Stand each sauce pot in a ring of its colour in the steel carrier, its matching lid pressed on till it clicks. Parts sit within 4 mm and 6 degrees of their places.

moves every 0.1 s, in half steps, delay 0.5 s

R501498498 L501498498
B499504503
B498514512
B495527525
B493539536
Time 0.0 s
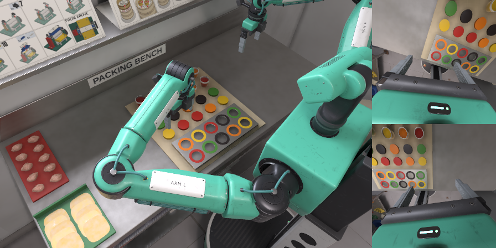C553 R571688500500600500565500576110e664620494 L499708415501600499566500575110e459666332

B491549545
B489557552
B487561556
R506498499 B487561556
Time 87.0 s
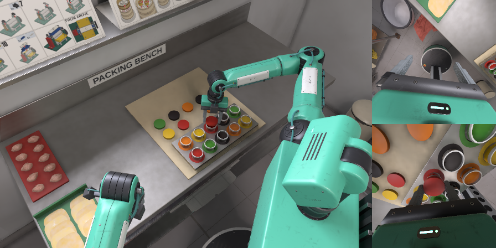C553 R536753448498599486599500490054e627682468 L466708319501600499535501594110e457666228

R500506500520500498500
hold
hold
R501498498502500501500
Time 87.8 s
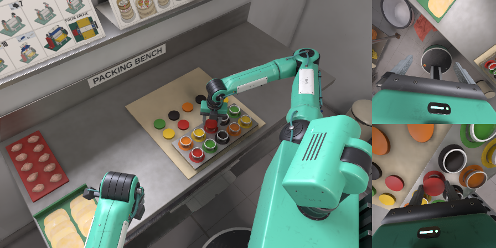C553 R536757447500600500599500490054e624685469 L466708319501600499535500594110e457666228

R502478497
hold
hold
R501498498500500500466
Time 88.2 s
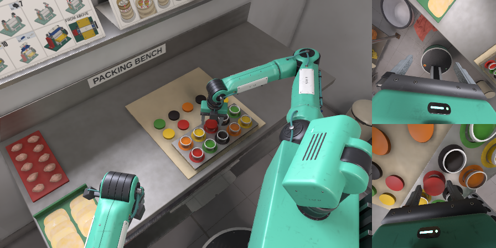C553 R536756447500600500599500490066e624685469 L466708319501600499535501594110e457666228

hold
hold
hold
R501500498
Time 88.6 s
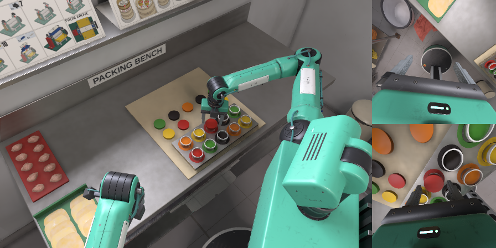C553 R536753447500600500599501490066e625684469 L466708319501600499535500594110e457666228

R501512498
R502526497
R500526496
R501524498
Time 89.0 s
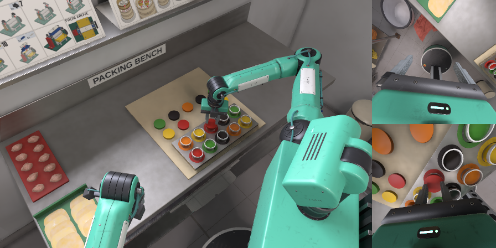C553 R536753447500600500599500490032e625684469 L466708319501600499535501594110e457666228

R501526498
R501526498498500499500
hold
hold
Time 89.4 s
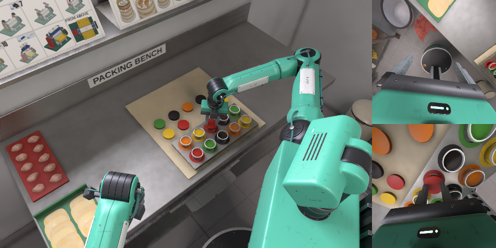C553 R536755447499600501599501490032e625685469 L466708319501600499535500594110e457666228

R502500515
R504480535498500499521
R505474560
R507478571502500501540
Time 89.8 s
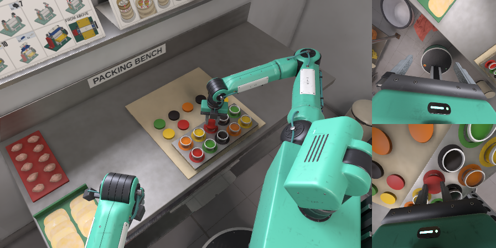C553 R536755447500600501599500490032e624685469 L466708318501600499535500594110e457666228

R507486578501500503540
R507494583500500500540
R505506579500500500540
R505520571502500501528
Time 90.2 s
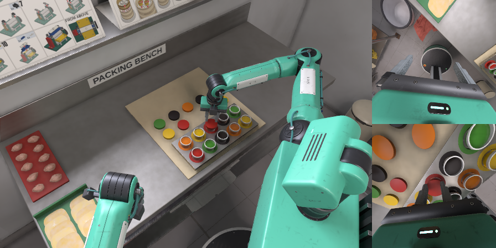C553 R536753452501600500599499490032e625684469 L465708319501600499535500594110e457666228

R504532550
R503536525
R502530508
R502520501500500500500
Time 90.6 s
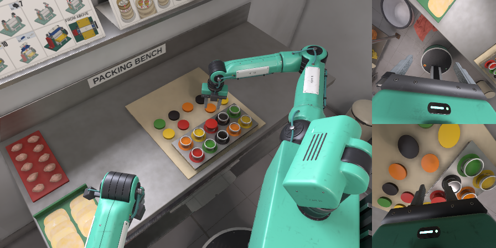C553 R538751470500600500599500490058e629681467 L466708319501600499535500594110e457666228

R501510498
hold
hold
hold
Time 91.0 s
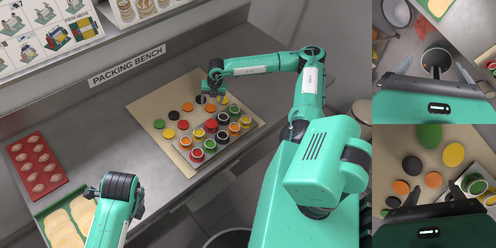C553 R538758479500600500599500490075e628681468 L466708319501600499535501594110e457666228

R500512496
R499528494
R499530494
R499520497
R501508498
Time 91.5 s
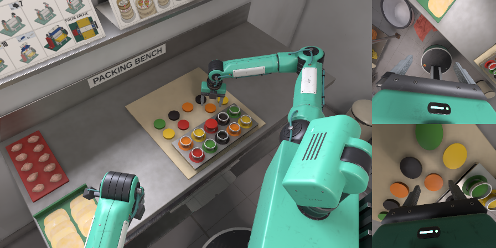C553 R539760480500600500599500490075e628682468 L466708319501600499535501594110e457666228

hold
hold
R502498497500500500471
hold
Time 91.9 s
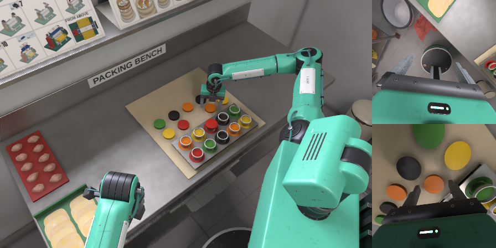C553 R538765479500600500599500490075e626684468 L466708319501600499535501594110e457666228

hold
hold
hold
R501496498500500500491
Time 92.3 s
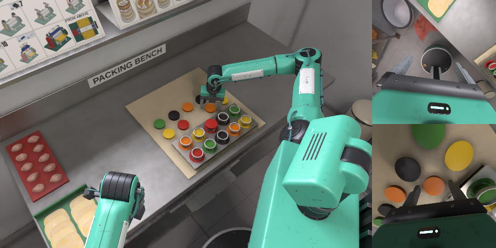C553 R538766479500600500599500490075e626684468 L466708319501600499535500594110e457666228

R502484497
R504462493
R512442481
R524434466496500500500
R538440448490500501500e540468485
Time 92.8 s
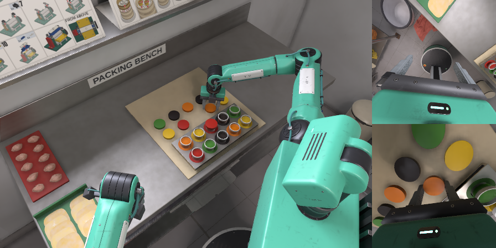C553 R538766479500600500599500490054e626684468 L466708319501600499535501594110e457666228

R549454434490500501500e546466479
R554470425490500501500e548464476
R557482420490500501500
R557490420488500500500
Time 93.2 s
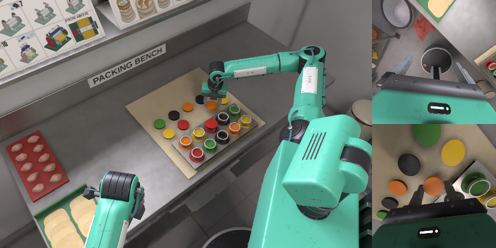C553 R540758477500600500599500490054e628681468 L466708319501600499535501594110e457666228

R556494422488500500500
R549498429490500501500
R540504445
R526510462
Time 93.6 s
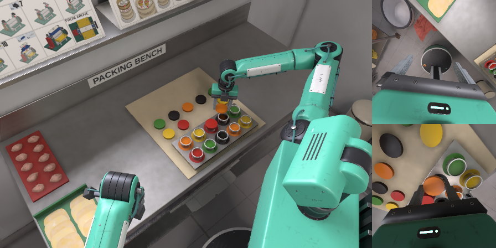C553 R550750463499600493599500490054e639673463 L466708319501600499535500594110e457666228

R512514481
R503514495
R500510500
hold
